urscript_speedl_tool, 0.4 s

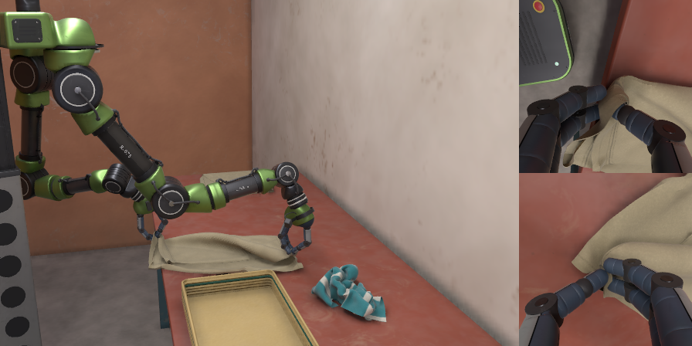R 99 675 1499, -16 98 7, -89 -17 42, 0, tips 0 -6 142, 12 7 145, -12 7 145. L -349 695 1654, 19 98 -1, 91 -17 38, 0, tips 0 5 142, 12 -8 145, -12 -8 145. Base. Camera 1539, 0 28 96, 100 0 0

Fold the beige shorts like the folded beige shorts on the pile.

speedl(in_tool([0.011, -0.025, 0.062, -0.06, 0.00, 0.03]), a=5) # right
rq_move(255) # right
set_thumb([0.000, 0.000, 0.000]) # right
set_index([0.000, 0.000, 0.000]) # right
set_middle([0.000, 0.000, 0.000]) # right
speedl(in_tool([0.000, 0.000, 0.000, 0.00, 0.00, 0.00]), a=5) # left
rq_move(255) # left
set_thumb([0.000, 0.000, 0.000]) # left
set_index([0.000, 0.000, 0.000]) # left
set_middle([0.000, 0.000, 0.000]) # left
set_base([0.000, 0.000, 0.000])
